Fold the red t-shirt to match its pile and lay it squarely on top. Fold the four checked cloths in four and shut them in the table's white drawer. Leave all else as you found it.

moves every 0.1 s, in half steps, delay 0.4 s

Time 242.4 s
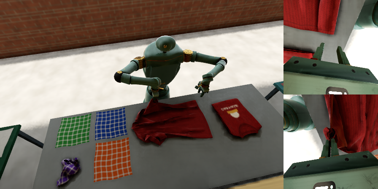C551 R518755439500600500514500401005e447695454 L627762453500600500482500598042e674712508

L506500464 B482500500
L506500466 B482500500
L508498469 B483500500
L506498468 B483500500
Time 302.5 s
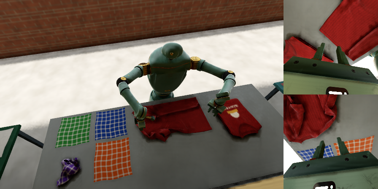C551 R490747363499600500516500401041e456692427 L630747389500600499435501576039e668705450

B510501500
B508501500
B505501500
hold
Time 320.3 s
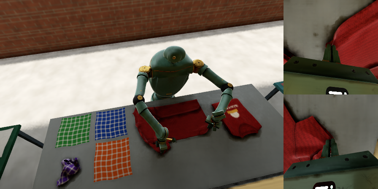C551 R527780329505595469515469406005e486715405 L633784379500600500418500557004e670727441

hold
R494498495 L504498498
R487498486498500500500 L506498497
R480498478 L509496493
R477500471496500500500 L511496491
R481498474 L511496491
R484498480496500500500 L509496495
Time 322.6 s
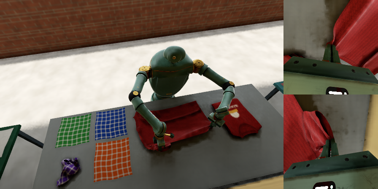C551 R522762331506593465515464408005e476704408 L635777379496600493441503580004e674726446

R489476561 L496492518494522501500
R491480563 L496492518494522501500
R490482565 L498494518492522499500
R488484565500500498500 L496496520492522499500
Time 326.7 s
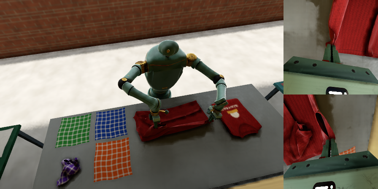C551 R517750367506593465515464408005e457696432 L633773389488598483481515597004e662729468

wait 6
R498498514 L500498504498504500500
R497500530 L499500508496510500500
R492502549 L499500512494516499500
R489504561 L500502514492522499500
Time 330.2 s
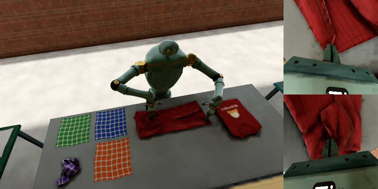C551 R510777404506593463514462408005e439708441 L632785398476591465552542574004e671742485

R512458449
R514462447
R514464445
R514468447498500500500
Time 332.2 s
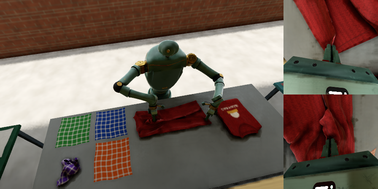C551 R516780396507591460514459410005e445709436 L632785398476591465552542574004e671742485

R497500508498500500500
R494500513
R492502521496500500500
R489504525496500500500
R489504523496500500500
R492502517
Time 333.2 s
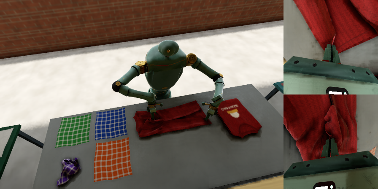C551 R513780402508590457514456411005e442710438 L632785398476591465552542574004e671742485

R500498502500500500512 L500498502500500500513
R500498504500500500526 L501496506500500500526
R500500518 L506496517
R498502532 L513496528
R497502546502500500500 L521496543
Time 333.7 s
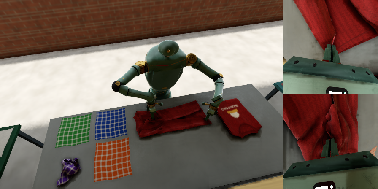C551 R513781402508590457514456411010e441710439 L632785398476591465552542574015e671742485

R494498552508500501500e495490506 L526494553
R495488544514500504500 L522488557504498500500
R497476528518500504500 L514480552508494499500
R497462508520500504500 L503466541513490495500
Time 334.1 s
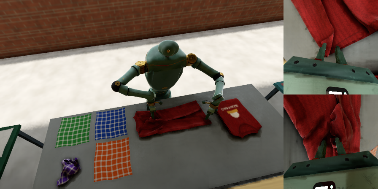C551 R513781409508590458514457411031e440710439 L636784405476591465552542574030e674740490

R497448492522500505500 L496452532517486496500
R498440482520500504500 L491444523517484496500
R501440478518500504500 L490444521517484496500
R499446476516500504500 L488446521517484494500
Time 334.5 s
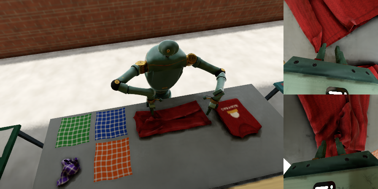C551 R512775414505595470515469406031e440706440 L638779415479593469548537579030e679736498

R495450473516500504503 L483446522517480494504
R492458467514500504500 L475450523517476494500
R490462461512502503505 L467454522517474494500
R487466456510502503500 L459458521517474494500
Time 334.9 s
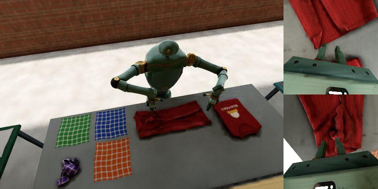C551 R512765410504598481516480403031e442700440 L636769419485596477541527587030e679730494

R485466452508500503507 L453458521517474494504
R481470452508500501500 L449458520515476496500
R482472450508500501500 L448460518513478495500
R482474450508500503500 L448462518513478495500
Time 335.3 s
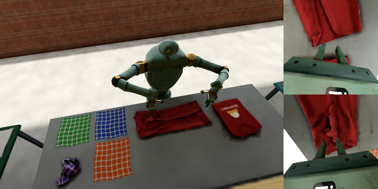C551 R510756402502600490516490402031e445695439 L630760423492599486525515596034e677722488

R483474452508500503503 L450464518513480495500
R484478460 L458470515508484497500
R489484471502500502500 L468478512506490497503
R494492485 L485488508504494498500
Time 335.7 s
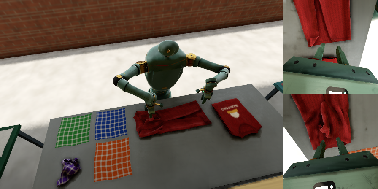C551 R507750392501600497516497401038e449693437 L620752427498600495509505599038e673713479

hold
R500500500500500500500
hold
hold
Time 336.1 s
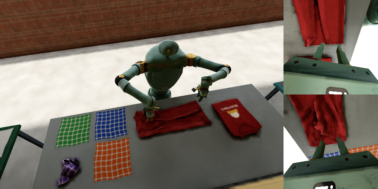C551 R504747385500600500516500401041e453691436 L613747430501600500500500600041e669707474

hold
B500498501
B499494504
B498487509
L496498502 B496479514
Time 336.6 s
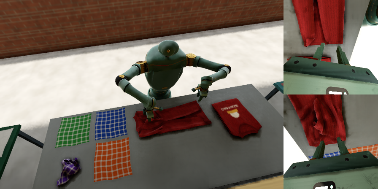C551 R504747385500600500516500401041e453691435 L613747430500600500500500600041e669707475

B495472519
B495466523
B494460527
B493454531
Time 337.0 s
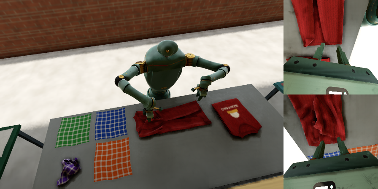C551 R503747384500600500518500402041e450691433 L611747431500600500498500600041e665707477

B493449534
R498498502 B493445536
B492443538
B492440541
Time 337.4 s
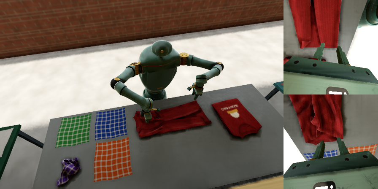C551 R498747381500600500526500403041e442691426 L602747436500600500490500600041e653707486

B492438541
B492438541
B491438541
B492440541
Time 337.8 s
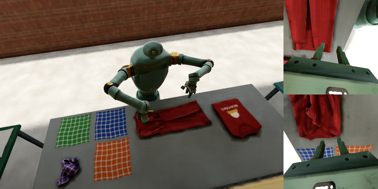C551 R492747375500600500536500407041e431691414 L589747442500600500479500598041e634707497

B492442539
B492445537
B493448535
B494453531
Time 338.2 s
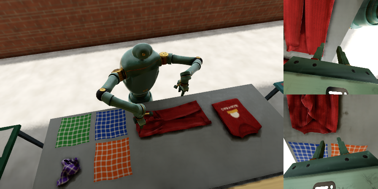C551 R486747368500600500547500412041e421691399 L574747446500600500468500595041e612707506

B494459527
B494465523
B495471519
B497478515
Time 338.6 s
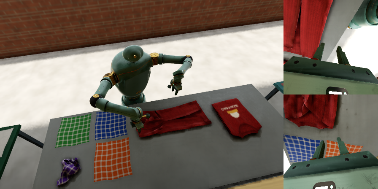C551 R481747362500600500556500417041e413691386 L561747448500600500458500591041e593707512

B498485510
B499493505
hold
hold
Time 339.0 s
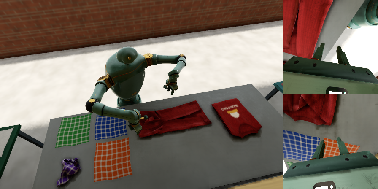C551 R479747358500600500561500421041e410691378 L553747448500600500453500588041e582707514

hold
hold
R500504502500508500500 L484504496500498500500
R503510506500516500500 L471510491500494500500
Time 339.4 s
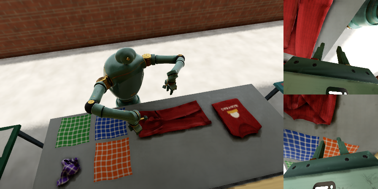C551 R479747357500600500561500421041e409691377 L553747449500600500452500588041e581707514

R505520509500524500500 L452518480500492500500
R505524509500530500500 L438524475500490500500
R505526509500534498500 L431526474500488500500
R505526511498536498500 L431526474498488500500
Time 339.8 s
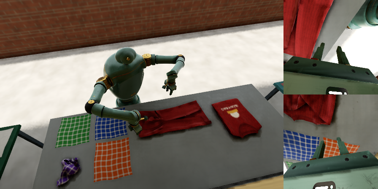C551 R479748358500600500557500418041e410692377 L550748448500600500451500587041e580707512

R505526511498536500500 L433526474498488500500
R507526511500536500503 L433526474500488500503
R507526511500536498500 L431526474500488502500
R507526511500534498500 L431526474498488502500
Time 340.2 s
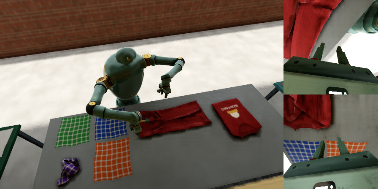C551 R480754359500600500536500407041e410695376 L536754442501600500444500583041e577707502

R505526511500534500500 L433526474498488500500e470514444
R507526511500534500500 L433526474500488500500e464516442
R507526509500536500500 L431526472500488502500
R507526511500536498500 L431524472498488502500
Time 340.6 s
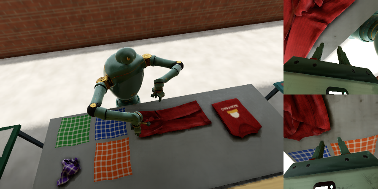C551 R482760361500600500511500401044e411698375 L522760436500600500437500577044e572708490

R507526511498536498500 L433526474498488500500
R505526511498534500500 L433526474498488500500
R505526511500534500500 L433526474500488502500
R507526511500534500500 L433526474500488502500
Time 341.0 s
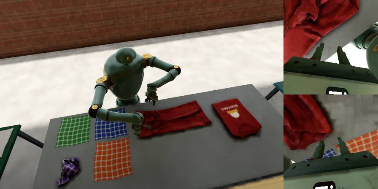C551 R483765363500600500485500401044e413702374 L508765431500600500430500571044e564710477

R507526509500536498500 L433526472498488500500
R507524509500534498500 L435524474498490500500
R503520508500528500500 L446520480498492500500
R503514506498520500500 L461514485498494502500e466518478
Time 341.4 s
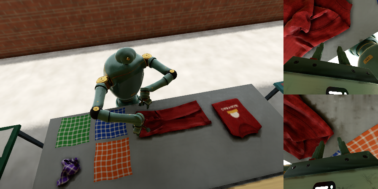C551 R485771365500600500460500408044e414706374 L494771425500600501424500565044e553712467

R502508504498510500500 L479508492500496502500
R500502502500504500500
hold
R500498502 L500498502498500500500
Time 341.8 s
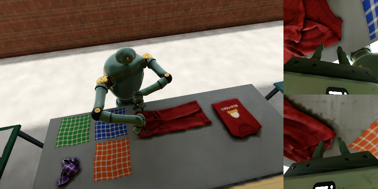C551 R486775366500600500442500418044e415709374 L482776421500600500420500560044e543715460

hold
hold
R502510502 L500510500
R506520505 L500522498
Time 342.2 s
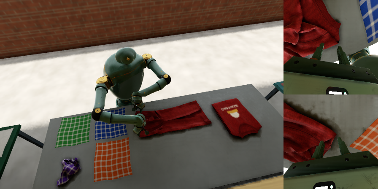C551 R486776367500600500441500419044e415709374 L481776420500600500419500559044e543716460

R507534507 L500534496
R509540507 L500542496
R507538507500498498500 L498538498
R506528505 L498528496500500500500
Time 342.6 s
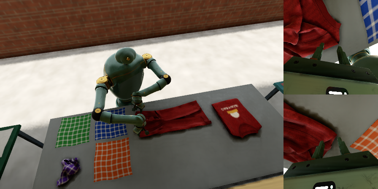C551 R486778367500600500441500419044e416711374 L481778420500600500419500559044e543717460

R504514502 L498514498
R502504502
hold
hold
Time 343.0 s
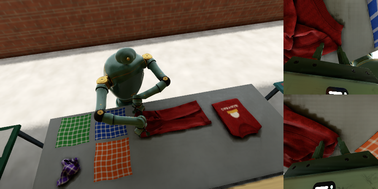C551 R488786368500600500441500419044e418715374 L481786419500600500419500559044e542723459

L500500502
R500502502 L500502502
R500504502 L500504502
R500506500 L500504500
R500506500 L500504500
R500506502 L500504500
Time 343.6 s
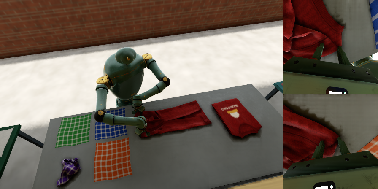C551 R488787368500600500441500419044e418716374 L481787419500600500419500559044e542723460

R498506502500500500492 L500504500500500500492
R498506500
hold
L500502500
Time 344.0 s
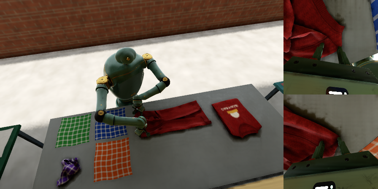C551 R488788368500600500441500419044e418716374 L481787419500600500419500559044e542724460

R498506500498500502496 L500502500500500500496
L500502502
R498506500500500502493 L500502500500500500493
L500504500
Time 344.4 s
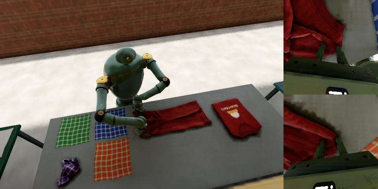C551 R488788368501600500441501419036e418716374 L482788419500600500419500559036e541724460

R498504498500500500495 L498504500500500500495
hold
R498506498498500500494 L500504500500500500494
L500504502
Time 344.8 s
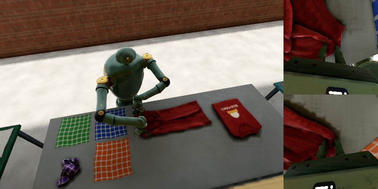C551 R488788368500600500441500419026e419716374 L482788419500600500419500559025e542724460

R498506500500502502494 L500504502502500500494
hold
R498504498500500502497 L500504500500500500497
hold
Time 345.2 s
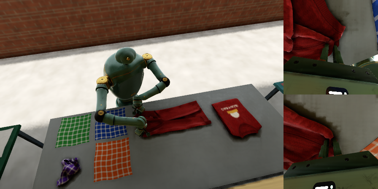C551 R488788368501600500442501419016e418716374 L482788419500600500419500559016e541724460

R498506500
R498506500
hold
hold
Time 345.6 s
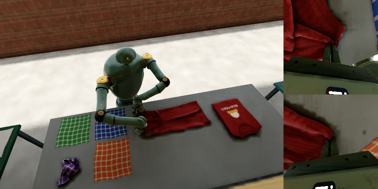C551 R488788368500600500441500419005e419716374 L481788419500600500419500559005e541724460

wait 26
L500504502502500500495
hold
L500506500500500500500
hold
L500504500
hold
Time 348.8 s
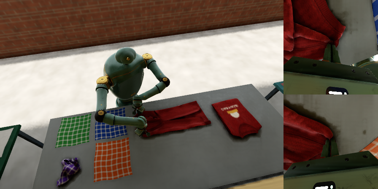C551 R488788368500600500441500419005e419716374 L481788419500600500419500559002e541724459

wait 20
R498498498 L500496502
R496488498 L500486502
R498474498500504500500 L500472504500498500500
R500462498500506500500 L499460506500496500500
R502456498498508500500 L499454510500492500500
